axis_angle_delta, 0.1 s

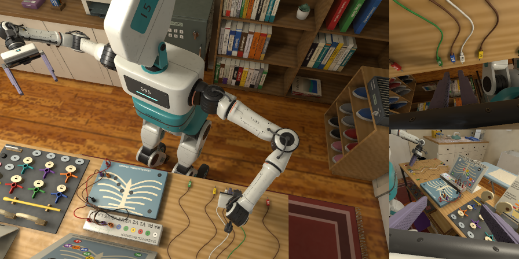R 309 -431 353, 42 79 -44, 88 -47 0, 128. L 234 462 77, -56 -16 -81, 27 -96 0, 20. Base. Camera 639 459 1145, -48 -24 -84, -47 88 2

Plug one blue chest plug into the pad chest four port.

right position: 0.0 0.0 0.0
left position: 0.0 0.0 -0.1; gripper: 1.7
base: 0.0 0.0 0.0
